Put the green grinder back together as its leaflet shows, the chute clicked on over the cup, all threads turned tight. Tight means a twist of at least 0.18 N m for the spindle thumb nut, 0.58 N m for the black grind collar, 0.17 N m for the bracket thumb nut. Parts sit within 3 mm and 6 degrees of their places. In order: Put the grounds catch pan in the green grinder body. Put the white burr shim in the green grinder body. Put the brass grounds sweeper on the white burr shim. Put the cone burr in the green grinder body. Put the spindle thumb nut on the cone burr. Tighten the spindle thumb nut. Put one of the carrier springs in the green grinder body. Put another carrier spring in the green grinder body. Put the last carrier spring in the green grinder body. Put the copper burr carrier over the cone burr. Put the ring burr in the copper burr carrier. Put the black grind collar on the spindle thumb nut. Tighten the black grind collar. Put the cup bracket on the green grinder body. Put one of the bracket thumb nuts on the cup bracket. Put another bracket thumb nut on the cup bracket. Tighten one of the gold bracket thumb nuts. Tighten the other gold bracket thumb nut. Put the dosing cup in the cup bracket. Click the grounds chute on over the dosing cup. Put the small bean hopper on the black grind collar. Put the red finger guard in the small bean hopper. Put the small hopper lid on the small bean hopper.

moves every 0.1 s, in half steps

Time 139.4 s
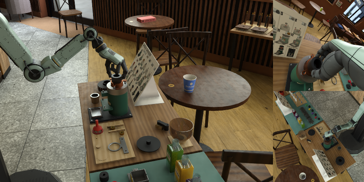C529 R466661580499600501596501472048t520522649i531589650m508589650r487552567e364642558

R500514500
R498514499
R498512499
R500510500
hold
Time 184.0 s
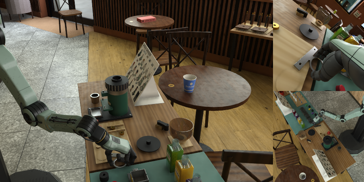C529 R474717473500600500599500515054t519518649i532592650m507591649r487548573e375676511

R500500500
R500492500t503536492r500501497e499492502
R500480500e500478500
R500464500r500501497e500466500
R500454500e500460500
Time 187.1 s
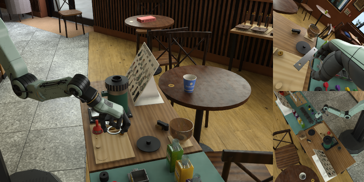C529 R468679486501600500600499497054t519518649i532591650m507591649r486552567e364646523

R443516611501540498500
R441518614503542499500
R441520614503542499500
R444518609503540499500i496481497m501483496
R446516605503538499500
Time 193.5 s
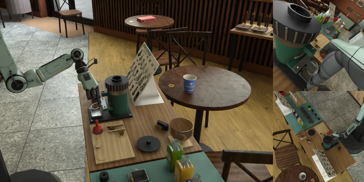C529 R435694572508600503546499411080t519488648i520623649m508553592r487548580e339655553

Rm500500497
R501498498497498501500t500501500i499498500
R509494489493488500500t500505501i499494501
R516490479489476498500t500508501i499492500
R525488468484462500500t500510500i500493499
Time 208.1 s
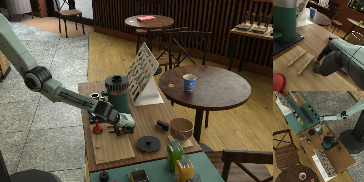C529 R474715524486596523589502546010t520538649i520582650m508552590r487548580e381636523

Rt500507499i500501500
hold
Rt500503499i500496499m500500499
Rt500508497i501488498m500500497r500500497
Rt501514495i502482496m500499496r500500496
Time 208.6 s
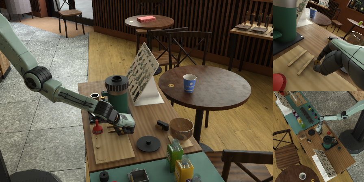C529 R474715524486596524589502546005t520542649i520581650m508552589r487549579e381636523

Rt501516494m500500496
Ri502483495m500500496r500500497
R498502499m500500496r500500497
Rm500500496r500500497
Rm500500496r500501497
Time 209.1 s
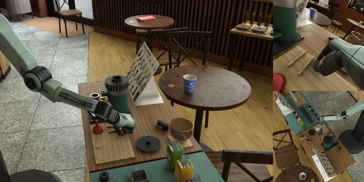C529 R474715524486596524589502546004t520543648i520580650m508552582r487549574e381636523

Rt501516495m500500496r500501497
R500496500
R500484500m500500497r500501497e500482500
R500466500t501511497i502489498m500501497r500501497e500464500
R500456500t500506498i501494499e500456500
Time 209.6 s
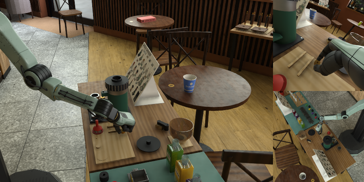C529 R474711524486596524589502546004t520543648i520580650m508553577r486550569e381633523

R499460502m500502498r500501498e500458500
R500472500i501493498r500501499e501468498
hold
hold
R500500500
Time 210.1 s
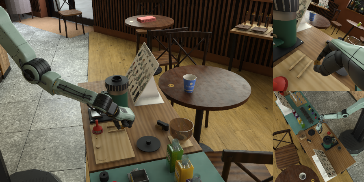C529 R474706524486596524589502546006t520542648i520580650m508555575r486551567e381626523

hold
hold
R492492514500506500500
R482486527500514500500
R473484540498520499500t501508498i501492499
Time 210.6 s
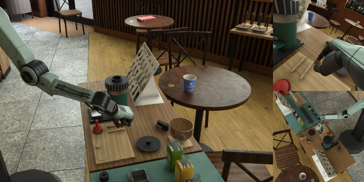C529 R473704527487596524591502541006t520542648i520580650m508555575r486551567e376631526

R468482548498522499500t501510497i501490498
R464482551500524500500t501512497i502489498
R461480556500528500500t501513496i502487496
R459478564500530500500t501515496i502485496
R456476569500532500500t501516494i502483495
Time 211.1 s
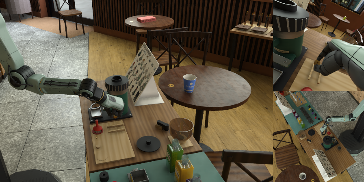C529 R463699542494597525598502517005t520543648i520580650m508555575r486551567e354642538

R450476575502534501500
R448474579502536501500
R452476572502534501500t501516495
R459480559503530499500
R474498538503518499500
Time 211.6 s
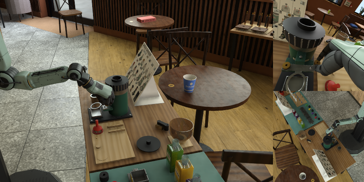C529 R450692561503596527599501485005t520543648i520580650m508555575r486551567e333646545

R488514516502508501500
R498516503
Rt501511496i502489497
Rt500506498i501493498
hold
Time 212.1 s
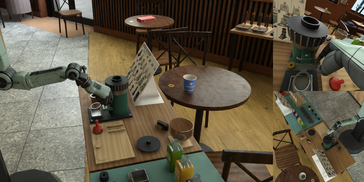C529 R449694563503596527598502481005t520542648i520580650m508555575r486551567e331646545

Ri501493499
R496502502
R495504504
R494506503
R494508503
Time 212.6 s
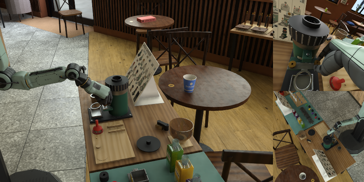C529 R448695564503596527598502481006t519542648i520580650m508555575r486551567e330646545

R496512502
R500512500501502498500
R499510502500518500500
R498504503500536500500
R498498503498544499500t501508498i501491498
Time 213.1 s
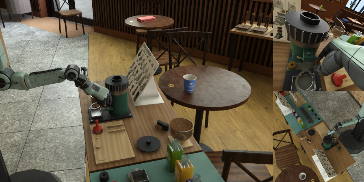C529 R448697564507596527595502468006t518542648i520580650m508555575r486551567e328646545

R498498503498544499500t503510497i501489497
R499498502500528500500t503512497i501487497
Rt503514496i502486496
R500498500500502500500t503515495i502484495
Rt503511497i502489497
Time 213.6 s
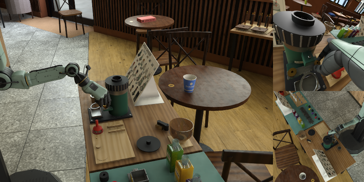C529 R448697564513596524586501449005t519542648i520579650m508555575r486551567e328646545

Rt503512496i502488497
Rt502510497i501490498
Rt501504499i501496499
Rt500499500i500500499
Ri500501500
Rt500499500
Ri500501500
Rt500498500i499502500
Rt500491500i499507500m500499503r500499503
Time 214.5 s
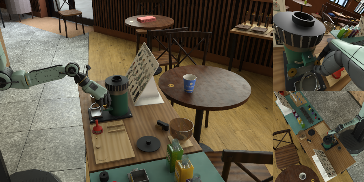C529 R448697565513596524586501449010t518540649i520583650m508555575r486551567e328646545

Rt501487500m500498508r500498507
Ri500504500m500498509r500497508
Rt501494500m500499509r500498508
Ri500498500m500500507r500499506
R500502500500498500500
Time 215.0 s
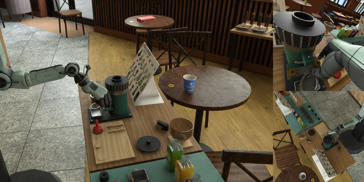C529 R448697565513596524586501449023t519528649i520587650m508552588r487548578e328646545

R498502499501490498500i500497500
R497500498504482498500m500500501
R491500499505480496500
R487500499505480496500
R477500492504486498500
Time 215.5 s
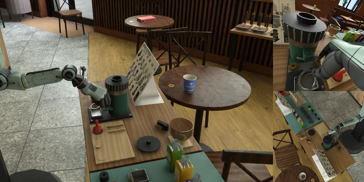C529 R445697564511595529593500464024t519527649i519588650m508552589r487548579e324646545

R467502481i500497500
R457502494
R456502516i501492499
R476500542i501491499
R504500553i501492499
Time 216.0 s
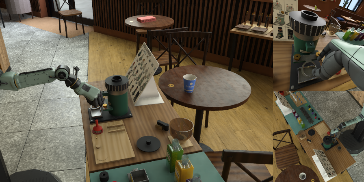C529 R437697567512595530593500464021t519527649i520582650m508552589r487548579e316646543

R535500536
R548504505i500501500
R537502475i499505501
R515500458i498510502
R490502453i497512502
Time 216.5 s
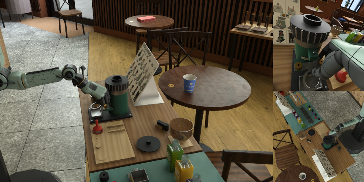C529 R446697568511595530594500466021t519527649i523582650m508552589r487548579e324646545

R471504451i497513501
R455504474i497500499
R453500510i498495499
R473500542i499496499
R503502555i499494499
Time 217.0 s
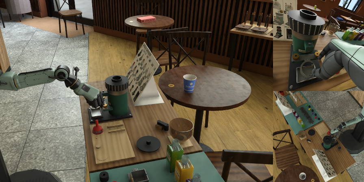C529 R436698566511595529593500463023t519527649i519587650m508552589r487548579e316646543

R537502544
R554504510i499500500
R541502477499498502500i498504501
R518502457i497508502
R491502451i497510502
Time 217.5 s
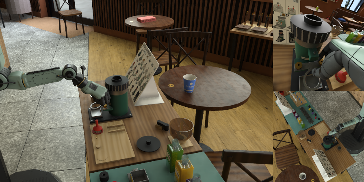C529 R446697568511595530594499466021t520527649i521583650m508552589r487548579e324646545

R469504450i495511502
R454506476
R455502511i499495499
R476500542i499495499
R506502554i499492498
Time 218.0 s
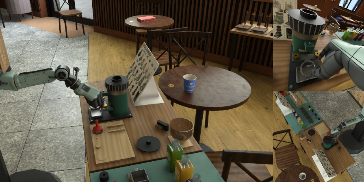C529 R436698566511595528593500463023t519527649i519586650m508552589r487548579e316646543

R535500543i499493499
R553502512
R541502480
R520502456i497508501
R492502449i496512502
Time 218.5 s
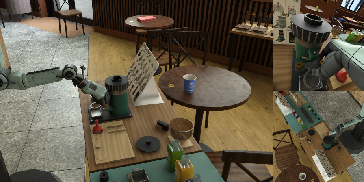C529 R446697569511595530594500466015t519527649i523571647m508552589r487548579e324646545

R470504448i495518503
R456506456i494520503
R451508469i491519501
R467508490i489514500
R493508508i487510499
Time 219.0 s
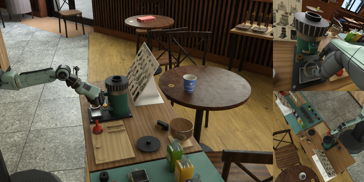C529 R437697568511595529594499467021t520527649i520584650m508552589r487548579e316646543

R530506515i492512500
R552506509i493511500
R548506488i492516500
R530506464i491521501
R516508456i491522501
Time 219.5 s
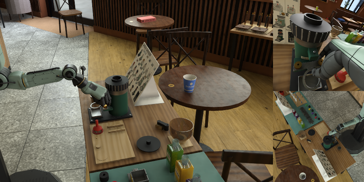C529 R446698567511595529594500465027t520527649i518594650m508552589r487548579e324646545

R512504468
R510496487i500493500
Ri502487500
Ri502487499
hold
